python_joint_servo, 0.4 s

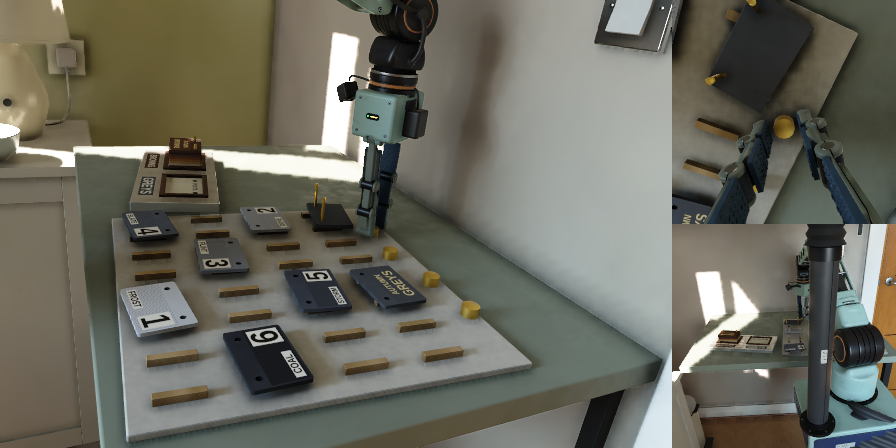R joints -6 46 -8 67 6 68 -121, 648 18 36, 0 0 -100, 87 49 0, 29. Torso joints 262. Base. Camera 195 -588 319, 50 78 -37, 86 -50 11
arm.servo_j([-0.102, 0.804, -0.137, 1.162, 0.111, 1.185, -2.113])
arm.gripper.move(0.029)
torso.move(0.262)
base.move(0.000, 0.000, 0.000)

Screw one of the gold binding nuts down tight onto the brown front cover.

arm.servo_j([-0.100, 0.807, -0.136, 1.165, 0.111, 1.180, -2.114])
arm.gripper.move(0.015)
